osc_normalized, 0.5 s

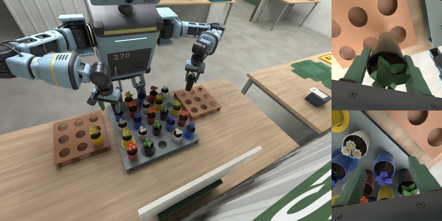R 402 -199 133, -1 1 -100, -56 -83 0, 67. L 339 314 134, -1 0 -100, -56 -83 0, 50. Base. Camera 923 -218 708, -55 35 -76, 44 89 10

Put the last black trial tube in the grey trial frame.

[0.315, -0.453, -0.022, 0.000, 0.000, 0.000, -0.21, 0.182, -0.716, -0.034, 0.000, 0.000, 0.000, 0.17, 0.000, 0.000, 0.000]
